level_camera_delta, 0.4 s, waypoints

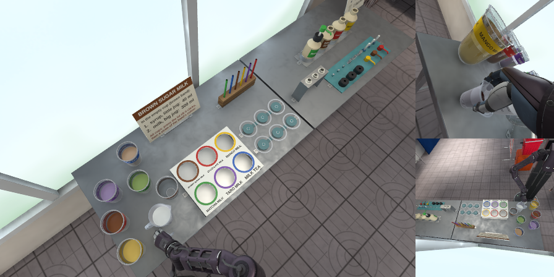R -161 1119 -19, 7 98 16, -93 0 37, 40, tips 12 17 107, 21 67 106, 2 70 105, -10 80 102, -24 80 90. Base. Camera 1186, 2 93 38, 100 -2 0

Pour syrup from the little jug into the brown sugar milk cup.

R500457501500500500486t500515498i499494500m500493499r500500500l500500500 B500500500
